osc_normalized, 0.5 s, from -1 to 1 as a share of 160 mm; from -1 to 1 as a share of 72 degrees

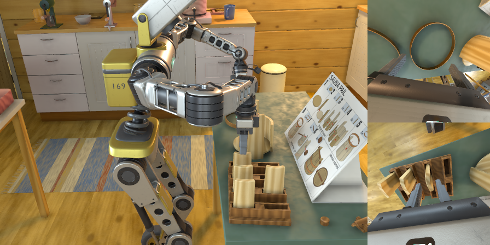R 345 -217 959, 0 -7 -100, 4 100 -7, 36. L 385 315 884, 1 -39 -92, 2 -92 39, 110. Base. Camera 230 -1203 1581, -7 88 -47, 100 5 -4

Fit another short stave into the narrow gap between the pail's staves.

[0.000, -0.014, -0.167, 0.000, 0.000, 0.000, 0.34, 0.000, 0.000, 0.000, 0.000, 0.000, 0.000, -1.00, 0.000, 0.000, 0.000]
